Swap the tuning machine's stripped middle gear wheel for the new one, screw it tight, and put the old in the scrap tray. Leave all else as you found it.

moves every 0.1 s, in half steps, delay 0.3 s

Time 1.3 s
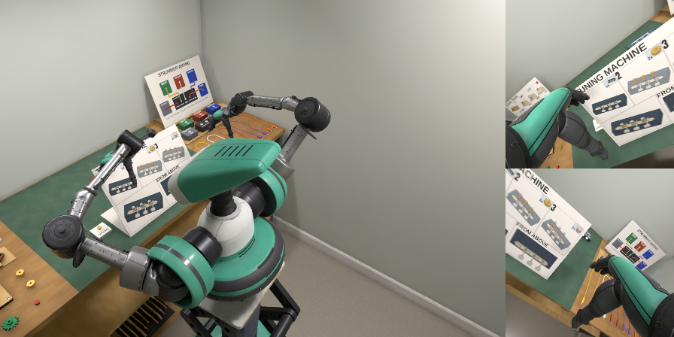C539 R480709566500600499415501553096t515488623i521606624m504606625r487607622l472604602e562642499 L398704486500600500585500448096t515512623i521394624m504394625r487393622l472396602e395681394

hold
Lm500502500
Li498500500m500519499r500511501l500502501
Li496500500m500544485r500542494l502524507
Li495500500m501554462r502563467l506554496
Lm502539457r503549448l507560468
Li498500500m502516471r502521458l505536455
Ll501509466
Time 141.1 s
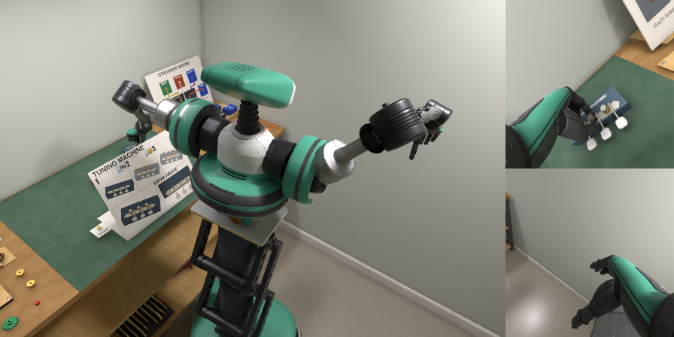C539 R654668495499600499549501587096t515488623i521606624m504606625r487607622l472604602e591597413 L373760613495600505574507433002t515465624i517440626m506456565r490459557l478459552e400653535

Lr499499499l500499499
hold
hold
L502500499500504500500
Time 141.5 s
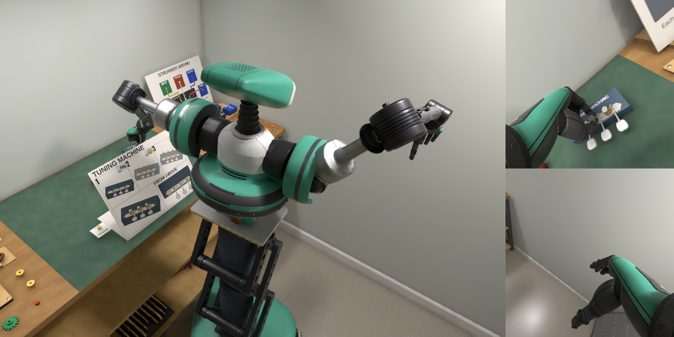C539 R654668495499600499549501587096t515488623i521606624m504606625r487607622l472604602e591597413 L373759613495600504578507438001t515464624i517442626m506455562r490458556l478458551e400653535

L502506499500508500500
L499508498499510498500t503490497r500499500
L499510498499510498500
L501510497500508500500
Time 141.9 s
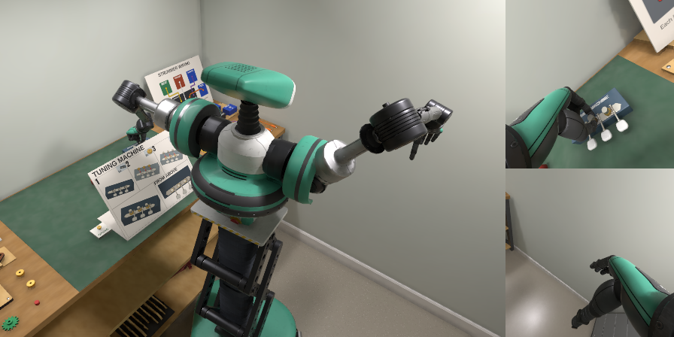C539 R654668495499600500549501587096t515488623i521606624m504606625r487607622l472604602e591597413 L373759614495600505576507436000t515463623i517442626m506455562r490458556l478458551e400653535

L501510497498506501500
hold
hold
Lt502494498i501514495
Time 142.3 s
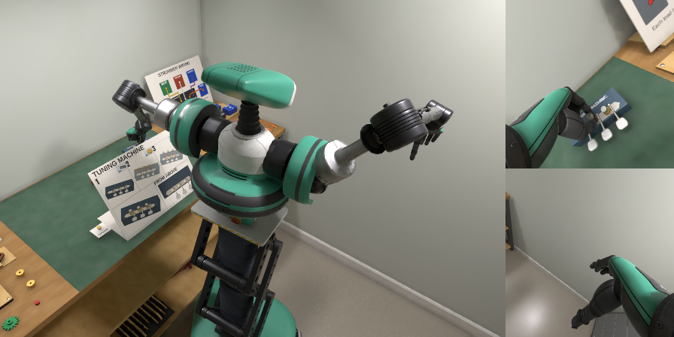C539 R654668495499600500549501587096t515488623i521606624m504606625r487607622l472604602e591597413 L373759614495600505572507431000t516460623i517442626m506455562r490457556l478458551e400652535

hold
Lt502496499i501511497
Lt501498500i501503499
Lt500501500i501500500
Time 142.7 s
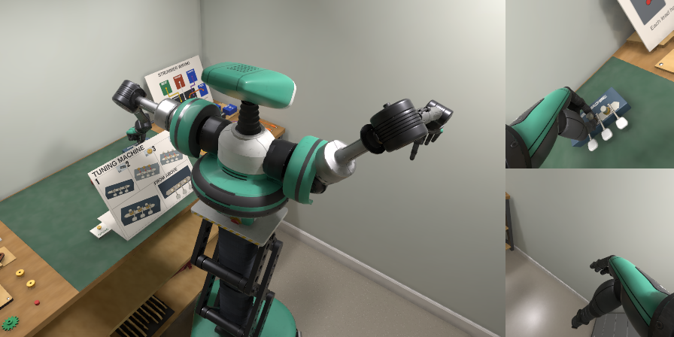C539 R654668495499600500549501587096t515488623i521606624m504606625r487607622l472604602e591597413 L373759614495600505572507431000t516460623i516442626m506455562r490457556l478458551e400652535

Li501499500
L499510498500500500500t500503500i500499499
L499508498t500504500i500499499
Lt500509501i499495499m500500502r500501501l500501501
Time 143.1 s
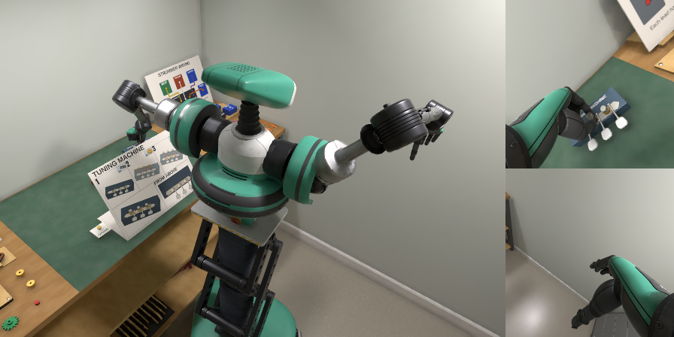C539 R654669495499600500549501587096t515488623i521606624m504606625r487607622l472604602e591597413 L373759614495600505572507431000t515460622i516440626m506455562r490457556l478458551e400652535

Lt500513503i499494500m500503504r500501502l501503503
Lt500514503i499496500m500501505r500502506l501503504
Li499499500m500501507r500501504l501501505
Lt500501500m500500506l500500503
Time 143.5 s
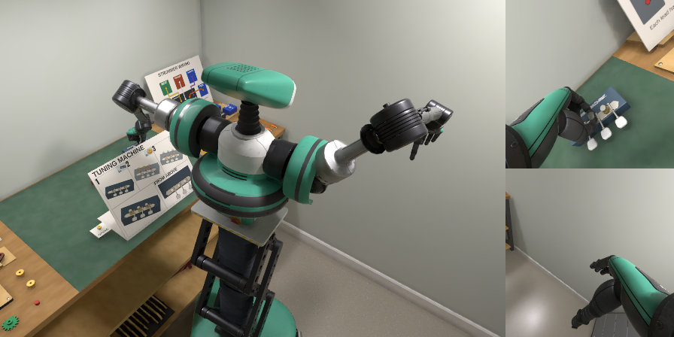C539 R654668495499600500549501587096t515488623i521606624m504606625r487607622l472604602e591597413 L373759613495600505572507431003t515464622i516436625m506455564r490458557l478458551e400653535

Li500501500m500500505r500500502l500500502
Lt500499500l500500502
Lt500499500m500500502r500500502
Lr500500502l501500502
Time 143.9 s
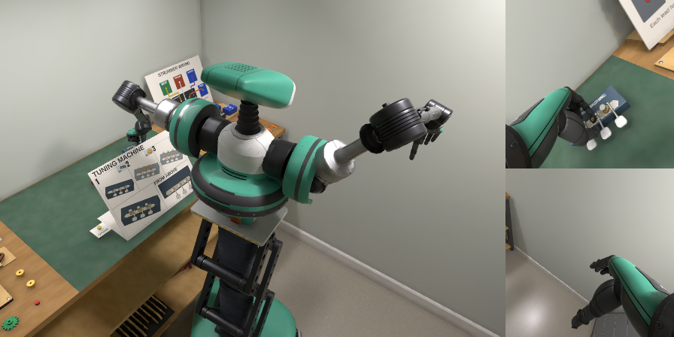C539 R654668495499600500549501587096t515488623i521606624m504606625r487607622l472604602e591597413 L373760613495600505572507431013t515473624i515433625m506457571r490459561l478461556e400653535

Lt500498500i500503500r500500503l501500502
L498490501499504498500
L500482500497510497500t500494499i500507498m500499499r500501500l500500499
L499484498493518494500t500501500i500501500m500499501r500500501l500501500
L499490498492524492500t500497499i500504499m500499500r500500499l500500499
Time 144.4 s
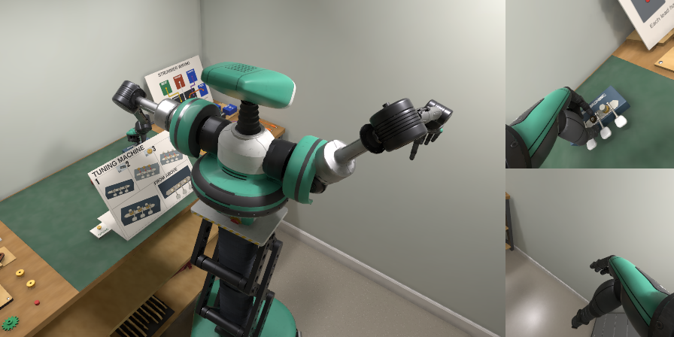C539 R654668495499600500549501587096t515488623i521606624m504606625r487607622l472604602e591597413 L373760613495600505572507431011t515472624i516435626m506457574r490459565l479461559e400653535

L498494501495518493500t500501501i500498501m500500501r500500501l500500501
L498496501497508497500t500498500i500502500
Lt500501501i500498501
hold
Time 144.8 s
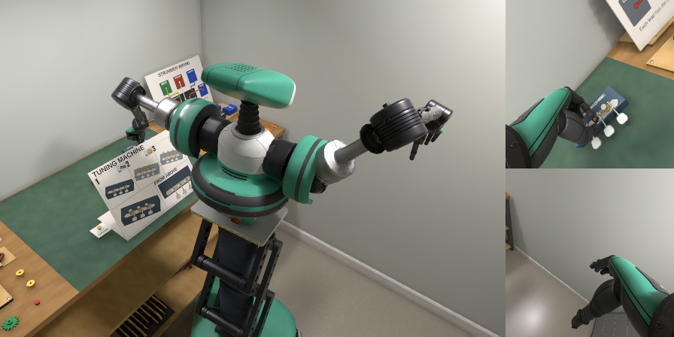C539 R654668495499600500549501587096t515488623i521606624m504606625r487607622l472604602e591597413 L373757613500600501562501422006t515469624i516440625m506456574r490460565l478461559e400649535

L500500500
hold
hold
Lt500494500i500506500
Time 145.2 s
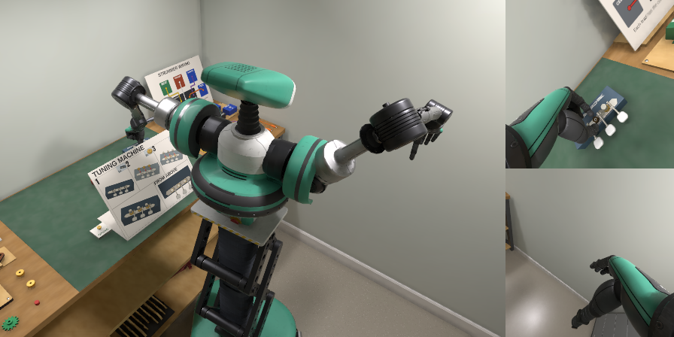C539 R654668495499600500549501587096t515488623i521606624m504606625r487607622l472604602e591597413 L373757613500600499561499420007t515470625i516438626m506456574r490460566l478461560e400649535

L501500502500498500500
L501500502500496500500t500494500i501507500
L500498500500496500500t500495500i501507500
L499498498500494500500t500495500
L500498500500486500500t500495499
L501500502501452502500i501505499
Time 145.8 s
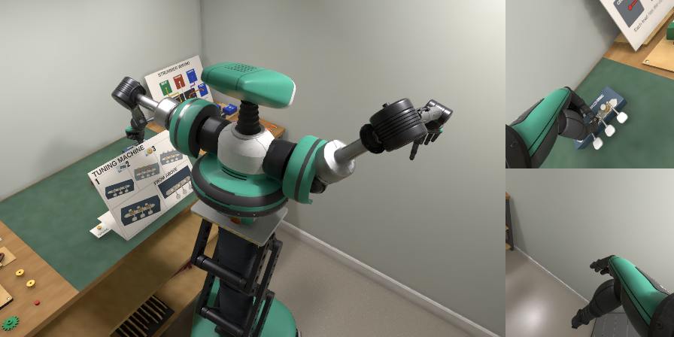C539 R654668495499600500549501587096t515488623i521606624m504606625r487607622l472604602e591597413 L373757613500600499562499421000t515464625i516444626m506456574r490460566l478461560e400650535

L501500502501416502500t500492497i501510497m500500498r500500498l501500498
L501500502501398502500i501509497m500500497r500500497
L501500502501394502500t501495499i501505499m500500497r500500497l501500497
L501502502500392500500t500495499i500503499m500500497r500500497
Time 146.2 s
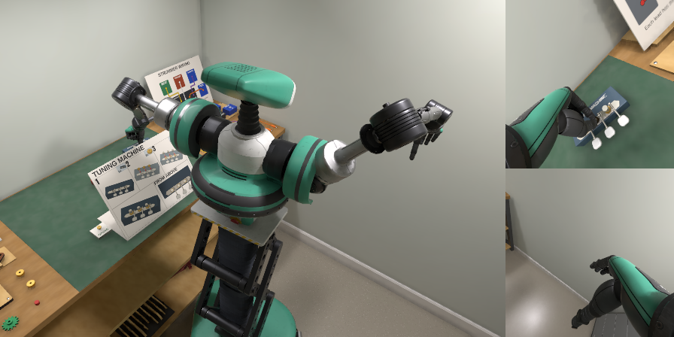C539 R654668495499600500549501587096t515488623i521606624m504606625r487607622l472604602e591597413 L373757613500600500579500439000t515460624i517448626m506456574r490460566l478461560e400653536

L502502499498398501500i501503499r500499498l500499498
L505504496498434501500t500495498m500500498r500499498
L506502498498474501500l500499499
L502500499
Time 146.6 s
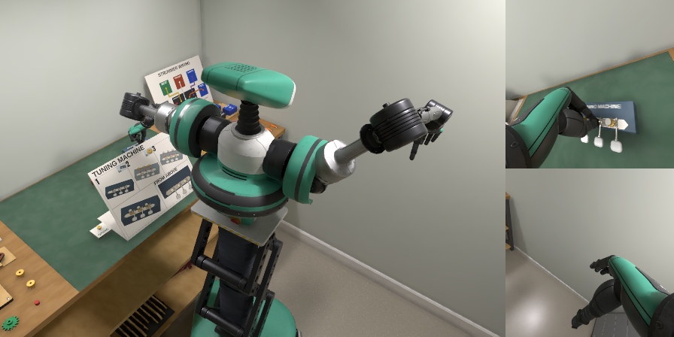C539 R654668495499600500549501587096t515488623i521606624m504606625r487607622l472604602e591597413 L373757614500600501600500501000t515460625i517449625m506456571r490460563l479461557e403667538

hold
L499498498
L500490500
L500482500
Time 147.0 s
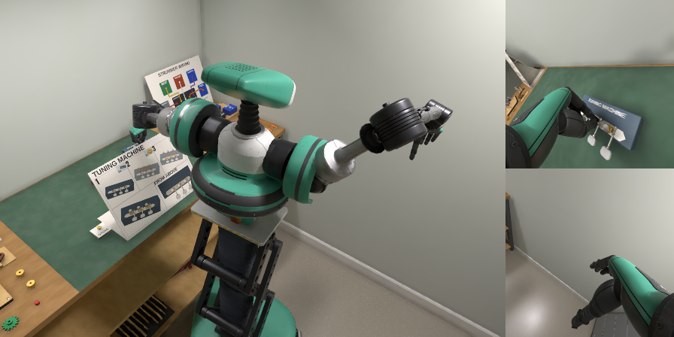C539 R654668495499600500549501587096t515488623i521606624m504606625r487607622l472604602e591597413 L373757613500600500595500530000t515460624i517449626m506456569r490459561l479460555e409676542

L500480500
L500482500
L500488500
Li500504499
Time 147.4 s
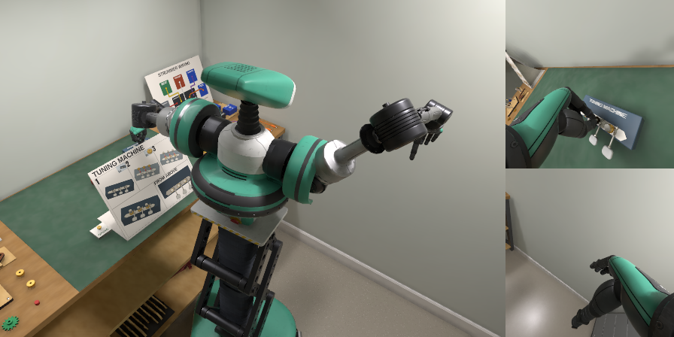C539 R654668495499600500549501587096t515488623i521606624m504606625r487607622l472604602e591597413 L373756613500600500595500530000t515460624i517449626m506456569r490459561l479460555e408675542

hold
Lt501496498
Lt500497499i501503499
Lt500500499i500499500m500500501r500500501l500500501
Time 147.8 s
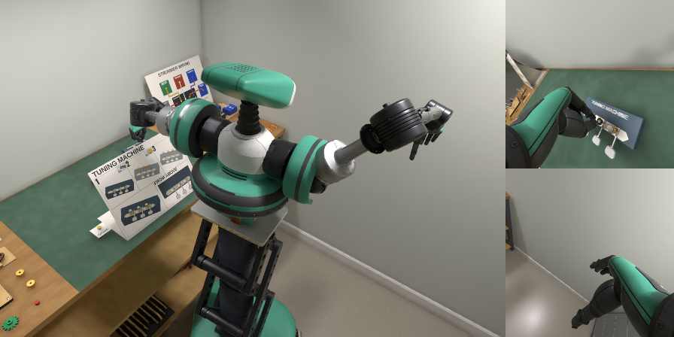C539 R654668495499600500549501587096t515488623i521606624m504606625r487607622l472604602e591597413 L373753613500600500596500530000t515460624i517448626m506456569r490459561l479460555e407673542

Lt500507500i499491501m500500504r500500502l500500502
Lt500510500i498482502m500500505r500501505
Lt500509500i498483501m500500504r500501503l500500502
Lt500505500r500500502
Li500498498r500500501l500500501
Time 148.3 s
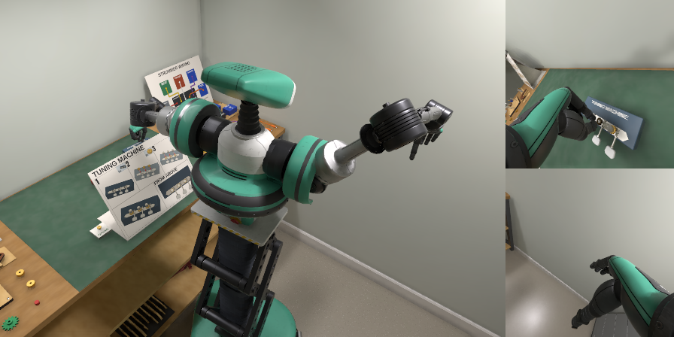C539 R654668495499600500549501587096t515488623i521606624m504606625r487607622l472604602e591597413 L373753613500600500596500530001t515466624i516444627m506456572r490460564l478460557e407674542

hold
hold
Lt500499500l501501501
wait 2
L500508500
L499516498
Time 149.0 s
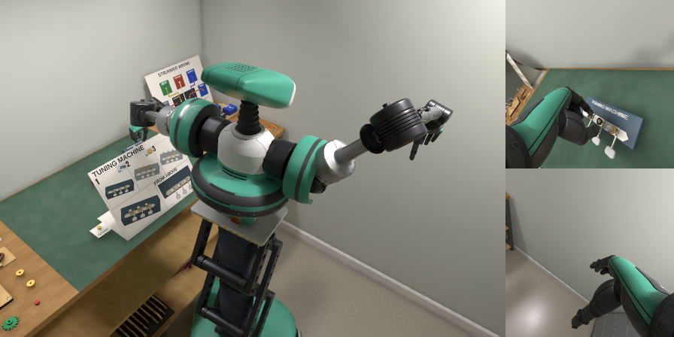C539 R654668495499600500549501587096t515488623i521606624m504606625r487607622l472604602e591597413 L373753613500600500596500530010t515471624i516435626m506456574r490460566l479461559e407674542

L499520498
L500518500
hold
L500504500
hold
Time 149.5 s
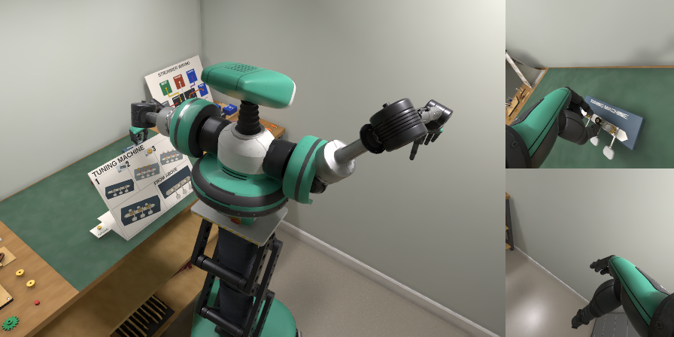C539 R654668495499600500549501587096t515488623i521606624m504606625r487607622l472604602e591597413 L373756613500600500595500530010t515471624i516435626m506456574r490460566l479461559e408675542

hold
L500496500500514500500t500503500i499497499
L498494501500530500500t500504500i499496499
L497494499500536500500
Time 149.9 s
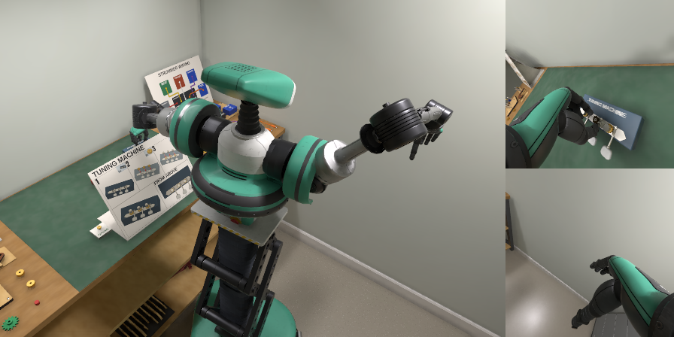C539 R654668495499600500549501587096t515488623i521606624m504606625r487607622l472604602e591597413 L373757613500600500596500530009t515471624i516435626m506456574r490460566l479461559e409676542

L499496498500536500500
L502496499500536500500
L502498499500536500500
L500498500500538500500
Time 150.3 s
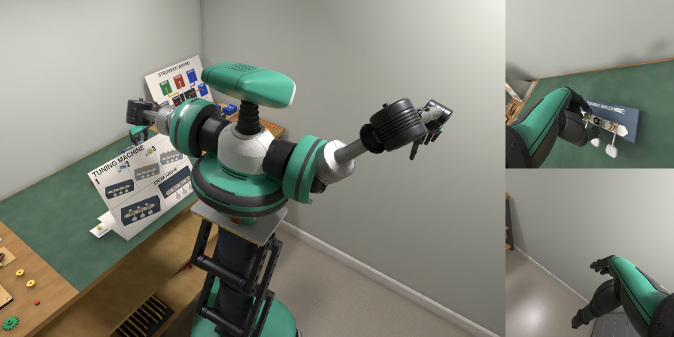C539 R654668495499600500549501587096t515488623i521606624m504606625r487607622l472604602e591597413 L373757613500600500599500510015t515474624i515432625m506456574r490460566l479461559e405671540

L500500500500538500500
L499500498501536502500
L499498498501536502500
L500498500501536502500
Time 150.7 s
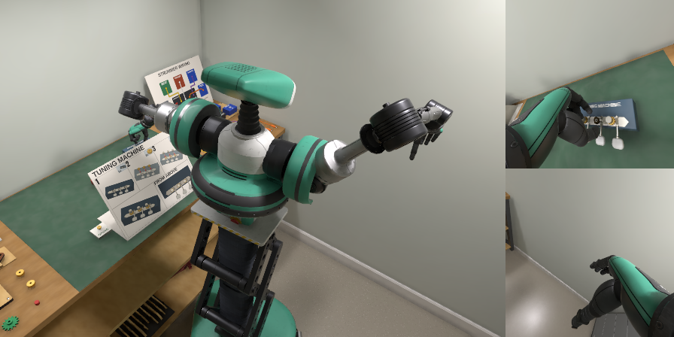C539 R654668495499600500549501587096t515488623i521606624m504606625r487607622l472604602e591597413 L373756613499600500598501483015t515474624i515431625m506456574r490460566l479461559e402663537

L500498500503536501500
L500500500503536501500
L500502500501536502500
L500504500502536504500e496488491
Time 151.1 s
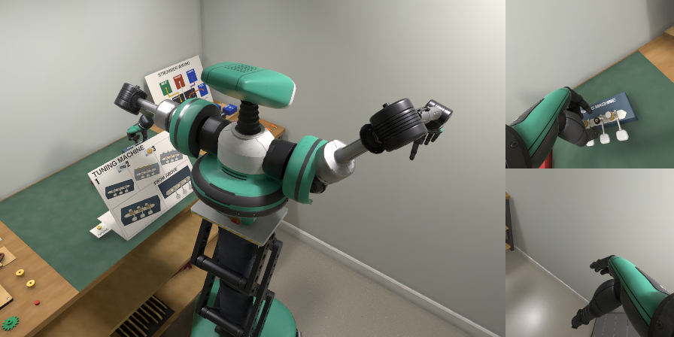C539 R654668495499600500549501587096t515488623i521606624m504606625r487607622l472604602e591597413 L373756613497600501591503458015t515474624i515431625m506456574r490460566l479461559e400655536

L500504500504532505500
L502502499503520503500
hold
L500500500
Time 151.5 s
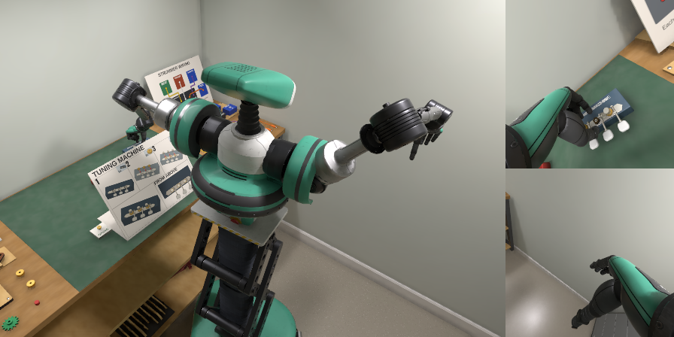C539 R654668495499600500549501587096t515488623i521606624m504606625r487607622l472604602e591597413 L373757613495600503576506435015t515474624i515431625m506456574r490460566l479461559e400651535

hold
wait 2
L500506500
L500510500
L500514500
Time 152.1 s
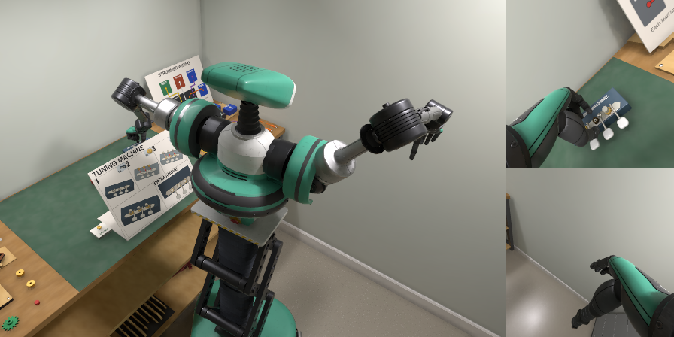C539 R654668495499600500549501587096t515488623i521606624m504606625r487607622l472604602e591597413 L373757613495600505572507431015t515474624i515431625m506456574r490460566l479461559e400650535

L500512500
L500508500
hold
hold
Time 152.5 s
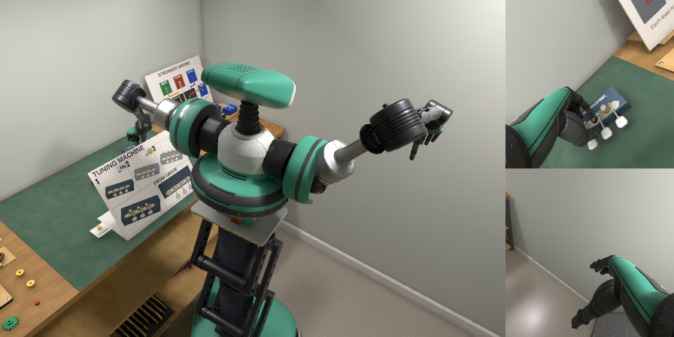C539 R654668495499600500549501587096t515488623i521606624m504606625r487607622l472604602e591597413 L373760613495600505572507431015t515474624i515431625m506456574r490460566l479461559e400652535

Lt501500501
Lt501498501i500501501
Lt500496500i500503500
Lt500494500i500504500
Lt500495500i500505500
Lt500496500i500504500
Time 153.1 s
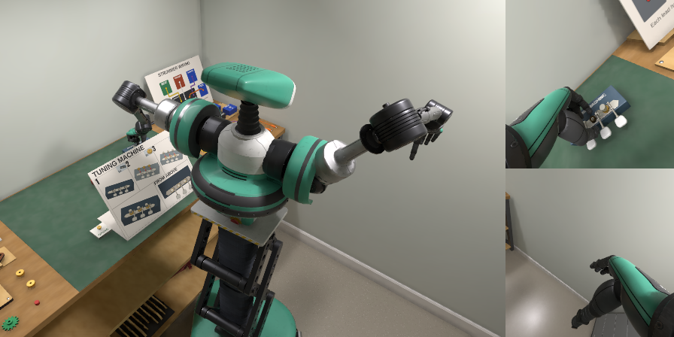C539 R654668495499600500549501587096t515488623i521606624m504606625r487607622l472604602e591597413 L373760613495600505572507431015t515474625i515431625m506456574r490460566l479461559e400653535

Lt500495500i501505500
Lt500495500i501506500
Lt500495500i501506500
Lt500498499i500504499
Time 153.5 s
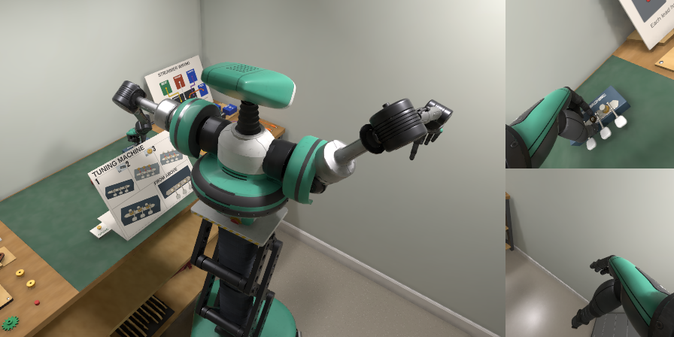C539 R654668495499600500549501587096t515488623i521606624m504606625r487607622l472604602e591597413 L373760613495600505572507431006t515467625i515436626m506456574r490460566l479461559e400653535

Lt501494498i501508498m500500499r500500499
Lt501489496i502512496m500500497r500500497l500500498
Lt501486495i502515495
Lm500500497r500500497l501500497
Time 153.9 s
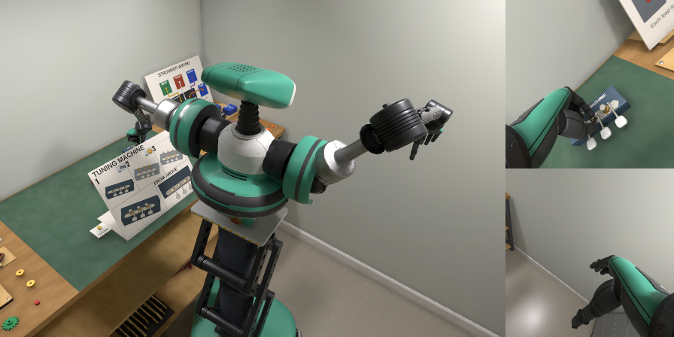C539 R654668495499600500549501587096t515488623i521606624m504606625r487607622l472604602e591597413 L373760613495600505572507431003t515466625i515438626m506456574r490460566l479461559e400653535

Lt501486496m500500497r500500497
Li503515495m500500497r500500497l501499498
Lm500500497r500500497l500500498
hold
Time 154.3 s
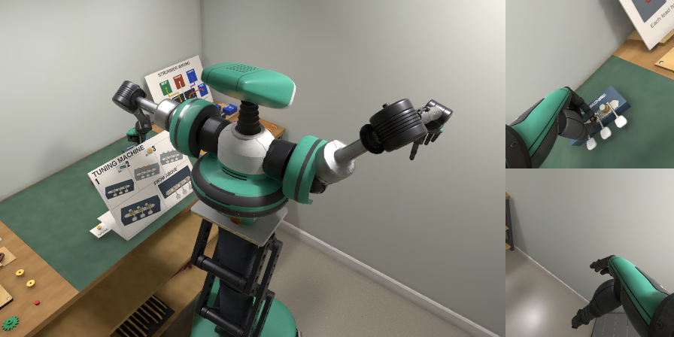C539 R654668495499600500549501587096t515488623i521606624m504606625r487607622l472604602e591597413 L373760613495600505572507431001t515464624i515439626m507456571r490460563l479461557e400653535

Lm500500497r500499497l500500498
L500498500
L500496500499496498500m500500497l500499498
L500494500500492500500m500500497r499499498
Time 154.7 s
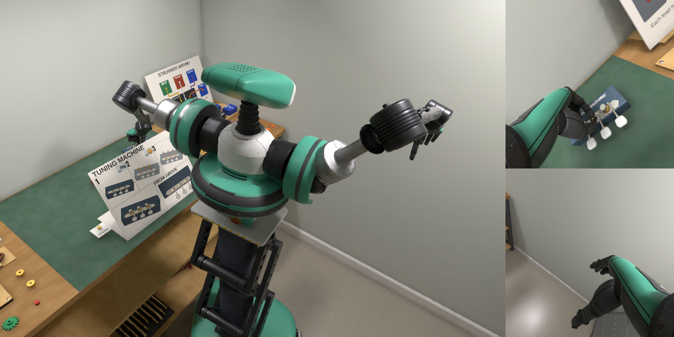C539 R654668495499600500549501587096t515488623i521606624m504606625r487607622l472604602e591597413 L373760613495600505572507431001t515464625i516439626m507456567r491460560l479460554e400653535

L501492502500492500500
L500492500500492500500
L500492500500490500500m500499500r500498499l500499499
L500490500
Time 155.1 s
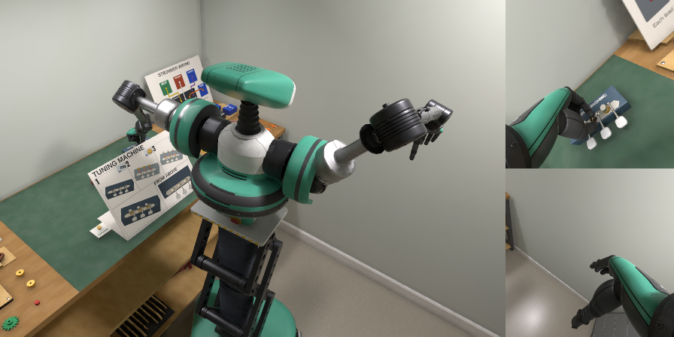C539 R654668495499600500549501587096t515488623i521606624m504606625r487607622l472604602e591597413 L373759613495600504575507434001t515464625i516439626m507456563r490459557l479459552e400653535

L501490502
L498486501
L500484500
L500478500500498500500
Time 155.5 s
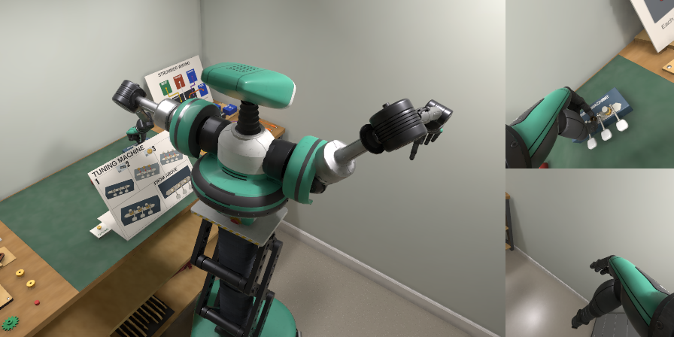C539 R654668495499600500549501587096t515488623i521606624m504606625r487607622l472604602e591597413 L373758613495600504578507438002t515464625i516439626m507455563r490457556l478459551e400652535

L500476500500496500500
L500474500500494500500
L500478500500492500500
L500484500
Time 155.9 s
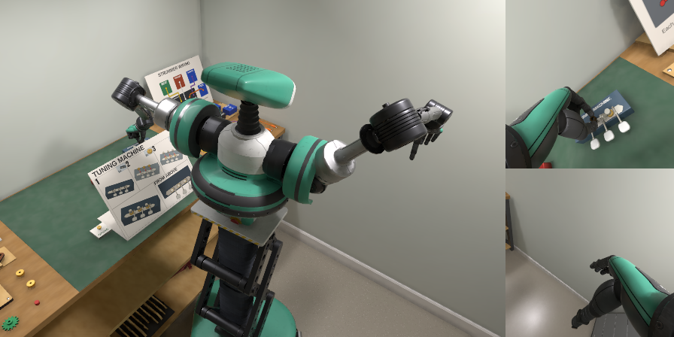C539 R654668495499600500549501587096t515488623i521606624m504606625r487607622l472604602e591597413 L373754613495600504579507438002t515464625i516439626m507455563r490457556l478458551e400648535

Lt502486495
hold
hold
hold
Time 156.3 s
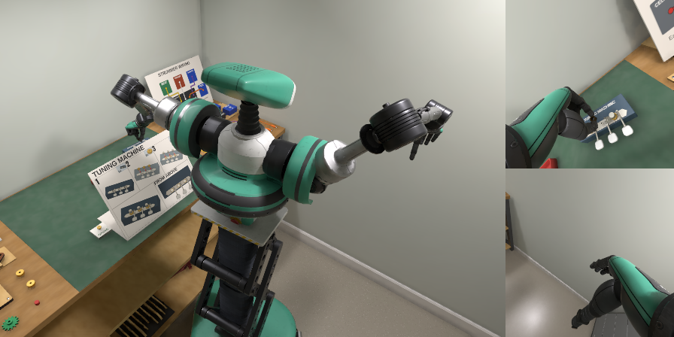C539 R654668495499600500549501587096t515488623i521606624m504606625r487607622l472604602e591597413 L373750613494600504581507442002t515464625i516439626m507455563r490457556l478458551e400646534

L496500495 B501500499
L489500485500498500500 B503501496
L481500471500496500500 B506502492
L472500460500494500500 B509503488
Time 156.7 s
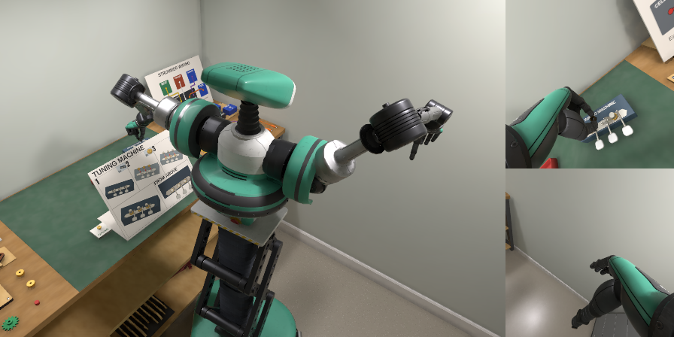C539 R654668495499600500549501587096t515488623i521606624m504606625r487607622l472604602e591597413 L373750613495600504581507442002t515464624i516439626m507455563r490457556l478458551e400646534

L465500450500494500500 B511503485
L458500442498492501500 B513503483
L457498436498492501500 B514503481
L457496434500492500500 B514504481
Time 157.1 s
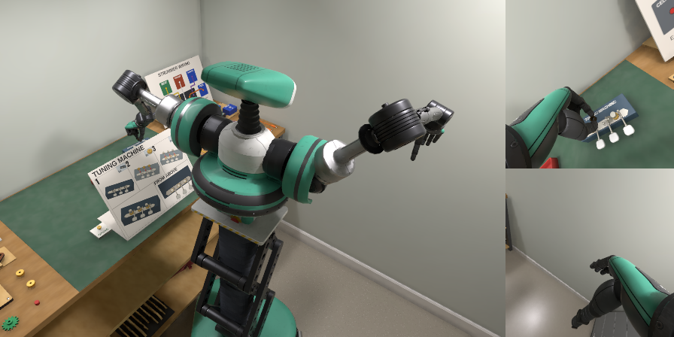C539 R655668494499600500551501586096t515488623i521606624m504606625r487607622l472604602e590597414 L373750613495600504581507442002t515464624i516439626m507455563r490457556l478458551e403641540

L459498438500492500500 B513504482
L461500444499494498500 B512503483
L469500455499496498500 B510502486
L480498468498496501500 B507502490
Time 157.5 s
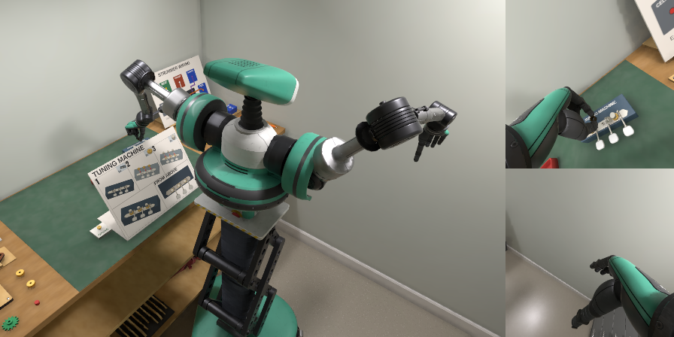C539 R659669492499600500556501583096t515488623i521606624m504606625r487607622l472604602e589597415 L373750613494600504581507442002t515464624i516439626m507455563r490457556l478458551e409636548

L488498479 B504501494
Lt503487496
hold
hold
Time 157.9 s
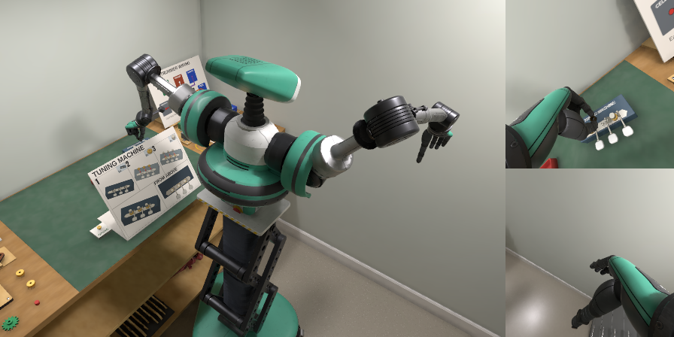C539 R660668490499600500559501581096t515488623i521606624m504606625r487607622l472604602e588597416 L373750614494600503581507442002t515464624i516439626m507455563r490457556l478458551e412634553

hold
hold
L484500493500496500500t500486495i501514495
L466502485500490500500
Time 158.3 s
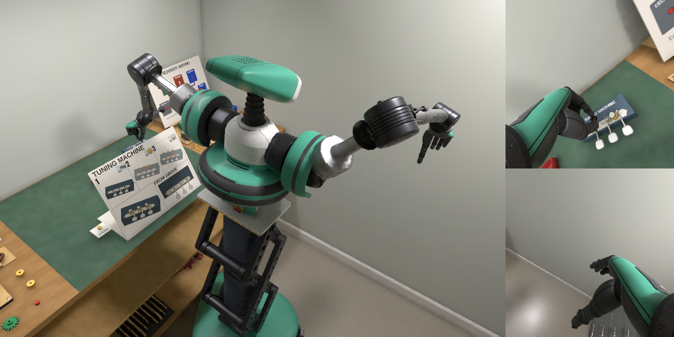C539 R660668490499600500559501581096t515488623i521606624m504606625r487607622l472604602e588597416 L373750613494600503581507442002t517464625i516439626m507455563r490457556l478458551e412634553

L453502479500486500500
L451504475500484500500
L449508476501484502500
L456512480503486501500
